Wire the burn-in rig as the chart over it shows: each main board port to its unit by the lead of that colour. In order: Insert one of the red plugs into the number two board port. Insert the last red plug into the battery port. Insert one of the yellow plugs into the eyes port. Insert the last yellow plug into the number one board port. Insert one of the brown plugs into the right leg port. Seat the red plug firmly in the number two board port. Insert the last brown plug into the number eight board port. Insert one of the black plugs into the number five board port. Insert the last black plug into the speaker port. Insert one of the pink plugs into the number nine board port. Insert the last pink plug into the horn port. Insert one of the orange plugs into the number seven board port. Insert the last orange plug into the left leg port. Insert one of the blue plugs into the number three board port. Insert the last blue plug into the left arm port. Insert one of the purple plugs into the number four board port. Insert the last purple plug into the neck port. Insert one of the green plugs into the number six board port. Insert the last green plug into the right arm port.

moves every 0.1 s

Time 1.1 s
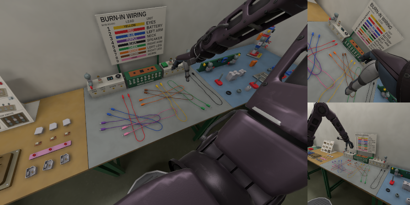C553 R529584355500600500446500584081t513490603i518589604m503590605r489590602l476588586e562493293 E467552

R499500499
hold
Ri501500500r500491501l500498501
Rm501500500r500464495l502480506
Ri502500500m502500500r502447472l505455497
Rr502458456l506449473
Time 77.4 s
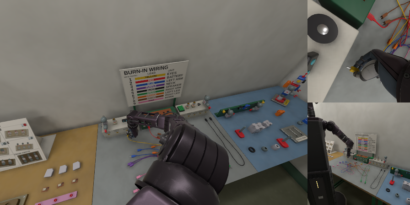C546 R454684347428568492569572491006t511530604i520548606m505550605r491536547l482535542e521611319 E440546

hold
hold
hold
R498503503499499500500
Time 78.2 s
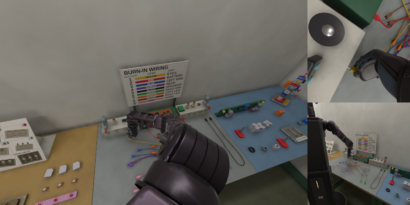C546 R453687350428568491569572490006t511530604i520548606m505550605r491536547l482535542e518611319 E440546

R498501504
R498499505
R498500504
R499500504
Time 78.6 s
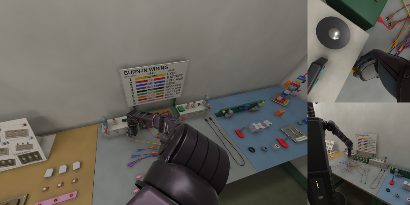C546 R453688352428568491569572490006t511530604i520548606m505550605r491536547l482535542e515611319 E440546

R498499503
R498498504500500500500
R498499504
R498499504
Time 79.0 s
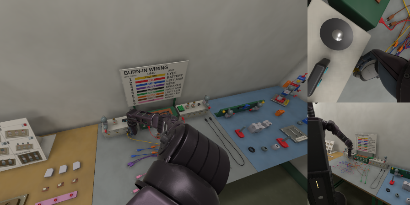C546 R452688353428568491569572490006t510531604i520548606m504550605r491536547l482535542e514611320 E440546

hold
hold
hold
R500499499t505521491i497487495m500490495l500500501
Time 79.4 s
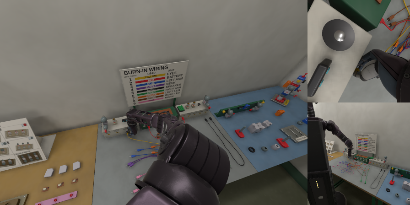C546 R452688353428568491569572490006t511531604i520548606m504550605r491536547l482535542e513611320 E440546

Rt507532482i496481491m500484491
R500499500t508537477i495478489m499481489
R499499502t508538476m501483490
R498499504
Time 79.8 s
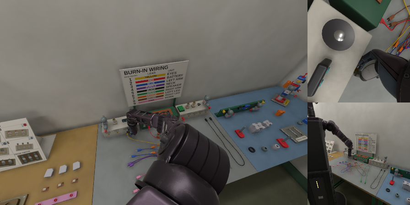C546 R452688353428569491569572490004t510532604i521548606m504550604r491536547l481535543e513611320 E440546

R496498507i495478489m500482490
R495498509
R494497509
R494496509
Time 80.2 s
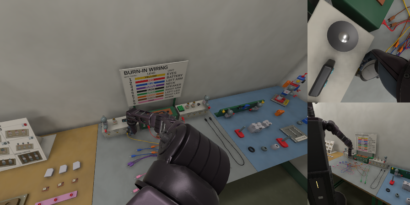C546 R451688355428569490570571490004t509533603i520549606m503551605r491536547l481535543e510610321 E440546

R495495509
R497497507
R498497506
R498498507
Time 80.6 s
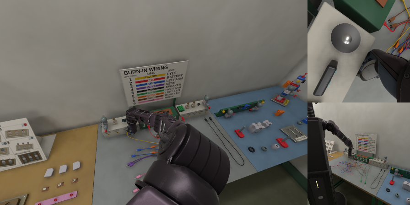C546 R451687356428569490570571490004t509534603i520549606m503551605r491536547l481535543e510610321 E440546

R497500507
hold
hold
hold
R499499503
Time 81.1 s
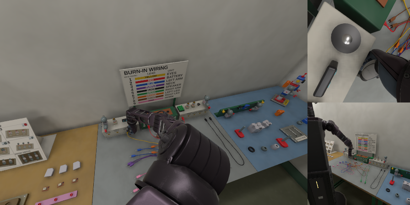C546 R451688357428569490569571490004t508534603i520549606m503551605r491536547l481535543e509610322 E440546

R501500499
R502500496
R502500494
Ri495476488m501480489
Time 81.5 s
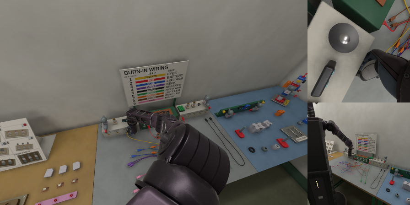C546 R452687355427568491569572490004t510533603i520549606m503551605r491536547l481535543e513610320 E440546

R502500495
hold
hold
hold
Rt507534480i495479490m499482491
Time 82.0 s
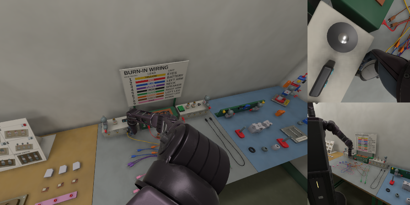C546 R452688354427568491569572490004t511533604i521548606m505550605r491536547l481535543e513610320 E440546

Rt504518492i497490495m500492496r500500502l500500501
Rt502497500i499504499m500503500r501498507l500499504
Rt501489501i500509499m500507500r500499505
Rt501489500i500509499m499507500
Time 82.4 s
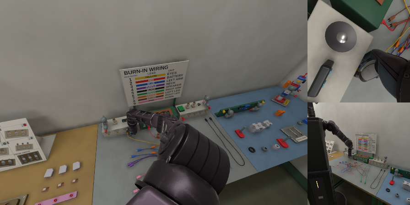C546 R452688354428568491569572490012t512528604i520552605m506553605r492534552l481534546e513611320 E440546

Rt500491500i500506500r500500502l500500501
Rt500497500i500501500m499501500l500500501
hold
R501498498t500501500i500499500r500500502l501499502
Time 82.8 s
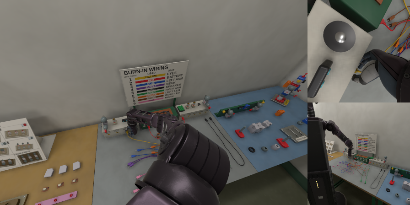C546 R452688354428568491569572490024t513520604i520557605m505557605r492534554l481534548e513611320 E440546

R504495497l501499502
R511489491l501499502e521500500
R519481480
R523474470
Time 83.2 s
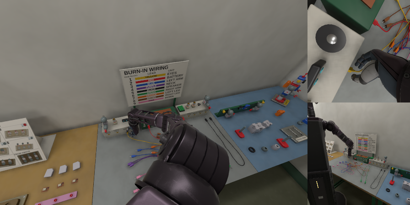C546 R456684350428569491569572490023t513521604i520557605m505557605r492534556l482533550e522610320 E440546

R522472462
R517474461
R513478464
R508485474
